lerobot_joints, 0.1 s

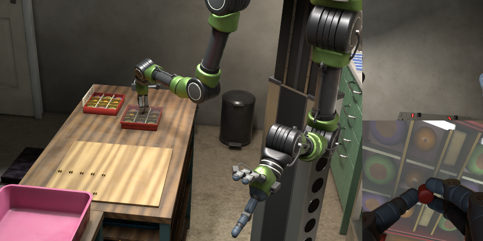R joints 82 8 85 -19 -58 -148, 123 -710 56, 1 2 -100, 32 95 2, 6, tips 0 -12 144, 12 12 146, -12 11 146. L joints 20 -15 135 0 -69 0, 530 384 363, 94 34 0, 1 0 -100, 126, tips 0 75 145, 12 -74 147, -12 -74 147. Torso joints 708. Base. Camera 1175 1027 1023, -53 -72 -45, -81 58 3
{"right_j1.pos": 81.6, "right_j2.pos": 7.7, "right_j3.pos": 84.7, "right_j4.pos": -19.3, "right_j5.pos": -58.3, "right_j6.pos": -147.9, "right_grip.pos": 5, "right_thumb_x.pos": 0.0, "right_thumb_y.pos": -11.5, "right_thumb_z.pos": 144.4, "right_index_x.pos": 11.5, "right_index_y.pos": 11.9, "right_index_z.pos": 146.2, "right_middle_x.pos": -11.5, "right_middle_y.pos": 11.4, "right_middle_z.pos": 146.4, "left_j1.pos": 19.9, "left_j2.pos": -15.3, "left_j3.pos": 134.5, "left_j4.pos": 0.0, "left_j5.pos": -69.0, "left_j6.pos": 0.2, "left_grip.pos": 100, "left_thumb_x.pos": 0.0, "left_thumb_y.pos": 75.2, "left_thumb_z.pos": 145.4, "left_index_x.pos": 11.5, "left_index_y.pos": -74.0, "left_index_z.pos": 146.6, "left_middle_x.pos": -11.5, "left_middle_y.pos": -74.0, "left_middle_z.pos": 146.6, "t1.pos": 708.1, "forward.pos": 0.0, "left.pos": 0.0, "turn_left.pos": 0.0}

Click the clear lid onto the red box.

{"right_j1.pos": 81.6, "right_j2.pos": 7.8, "right_j3.pos": 83.2, "right_j4.pos": -19.6, "right_j5.pos": -57.3, "right_j6.pos": -147.4, "right_grip.pos": 0, "right_thumb_x.pos": 0.0, "right_thumb_y.pos": 1.5, "right_thumb_z.pos": 139.4, "right_index_x.pos": 11.5, "right_index_y.pos": 0.7, "right_index_z.pos": 141.5, "right_middle_x.pos": -11.5, "right_middle_y.pos": -1.2, "right_middle_z.pos": 141.4, "left_j1.pos": 19.6, "left_j2.pos": -15.3, "left_j3.pos": 134.7, "left_j4.pos": -0.3, "left_j5.pos": -69.1, "left_j6.pos": 0.4, "left_grip.pos": 100, "left_thumb_x.pos": 0.0, "left_thumb_y.pos": 75.2, "left_thumb_z.pos": 145.4, "left_index_x.pos": 11.5, "left_index_y.pos": -74.1, "left_index_z.pos": 146.5, "left_middle_x.pos": -11.5, "left_middle_y.pos": -74.1, "left_middle_z.pos": 146.5, "t1.pos": 707.5, "forward.pos": -0.2, "left.pos": 0.1, "turn_left.pos": 0.0}
